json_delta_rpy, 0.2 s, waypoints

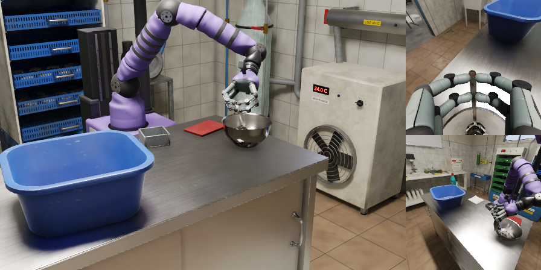R 594 118 166, 41 -70 -59, -87 -50 -2, 6, tips 18 -12 130, 18 10 130, -18 10 131, -18 -10 131. Camera 1690 -854 619, -75 57 -35, 61 79 -1

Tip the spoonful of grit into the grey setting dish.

{"arm": {"position": {"x": -4.7, "y": 6.6, "z": -21.8}, "rotation": {"roll": -0.5, "pitch": -0.5, "yaw": 0.1}, "grip": 0.00, "thumb": {"thumb_x": 0.0, "thumb_y": 6.9, "thumb_z": -4.1}, "index": {"index_x": 0.0, "index_y": -11.1, "index_z": -6.1}, "middle": {"middle_x": 0.0, "middle_y": -12.9, "middle_z": -7.9}, "ring": {"ring_x": 0.0, "ring_y": 13.1, "ring_z": -8.1}}}
